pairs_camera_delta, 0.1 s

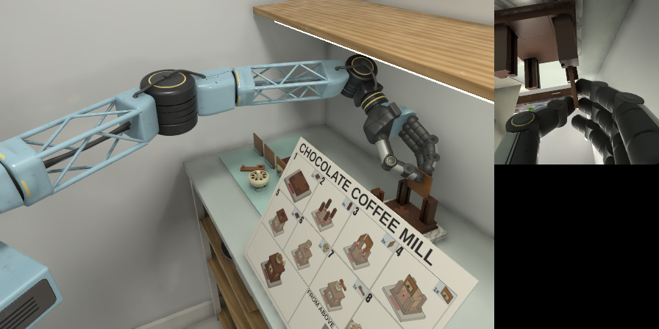R 386 14 860, 41 84 -35, 91 -40 12, 0, tips 0 -13 175, 30 6 178, 0 11 178, -30 3 176. Base. Camera 1438, -8 -85 -52

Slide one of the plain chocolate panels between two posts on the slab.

position x=+1 y=+12 z=+7 grip=-1 thumb thumb_x=+0 thumb_y=+9 thumb_z=-4 index index_x=+0 index_y=-4 index_z=-2 middle middle_x=+0 middle_y=-10 middle_z=-4 ring ring_x=+0 ring_y=+0 ring_z=+0 | base forward=+0 left=+0 turn_left=+0.0
